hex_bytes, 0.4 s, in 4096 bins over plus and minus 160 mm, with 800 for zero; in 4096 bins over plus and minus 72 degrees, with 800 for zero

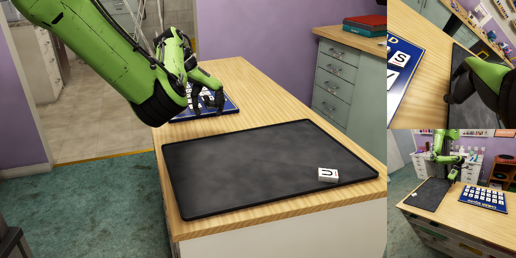R 16 395 823, -6 99 -10, 100 5 -8, 27, tips 15 18 124, 15 76 125, 7 43 74, -10 40 66. Base. Camera 1344, -3 48 88, 100 7 0

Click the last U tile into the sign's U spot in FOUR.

800800800800800800B8D80080080080080080080080080080080080080580070B
